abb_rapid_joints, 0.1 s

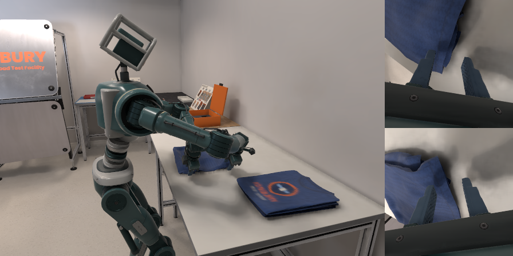R joints 69 42 -89 87 -78 51 39, 501 -110 39, 5 57 -82, -9 -82 -57, 40. L joints 74 -24 -109 73 -98 109 95, 294 -82 37, 5 56 -82, -8 -82 -57, 40. Torso joints 421. Base. Camera -105 -1127 581, 36 89 -28, 93 -37 -1
T_ROB_R: MoveAbsJ [68.6,42.3,-88.9,86.7,-78.0,51.2,39.4], vmax, fine, tool0;
T_ROB_R: g_MoveTo 39.8;
T_ROB_L: MoveAbsJ [73.8,-23.6,-108.7,72.6,-98.2,108.8,94.9], vmax, fine, tool0;
T_ROB_L: g_MoveTo 40.5;
Set_torso [421.0];
Set_base [0.0,0.0,0.0];

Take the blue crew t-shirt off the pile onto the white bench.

T_ROB_R: MoveAbsJ [68.6,40.9,-88.6,84.3,-77.5,51.6,38.3], vmax, fine, tool0;
T_ROB_L: MoveAbsJ [74.1,-20.7,-107.9,77.0,-98.9,106.6,96.4], vmax, fine, tool0;
